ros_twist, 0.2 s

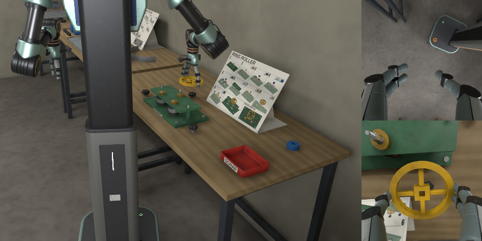R 347 -407 980, 0 1 -100, 93 38 0, 120, tips 0 -69 146, 12 68 147, -12 67 147. L 284 271 1041, 0 0 -100, -95 -33 0, 55, tips 0 37 145, 12 -35 147, -12 -36 147. Base. Camera -1534 -87 1687, 89 -13 -45, -13 -99 3

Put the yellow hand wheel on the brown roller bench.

right_twist: {linear: {x: 0.182, y: -0.117, z: -0.075}, angular: {x: 0.00, y: 0.00, z: 0.00}}
right_gripper: {position: 0.105}
right_thumb: {thumb_x: 0.000, thumb_y: 0.000, thumb_z: 0.000}
right_index: {index_x: 0.000, index_y: 0.000, index_z: 0.000}
right_middle: {middle_x: 0.000, middle_y: 0.000, middle_z: 0.000}
left_twist: {linear: {x: 0.000, y: 0.000, z: 0.000}, angular: {x: 0.00, y: 0.00, z: 0.00}}
left_gripper: {position: 0.056}
left_thumb: {thumb_x: 0.000, thumb_y: 0.000, thumb_z: 0.000}
left_index: {index_x: 0.000, index_y: 0.000, index_z: 0.000}
left_middle: {middle_x: 0.000, middle_y: 0.000, middle_z: 0.000}
cmd_vel: {linear: {x: 0.000, y: 0.000}, angular: {z: 0.00}}
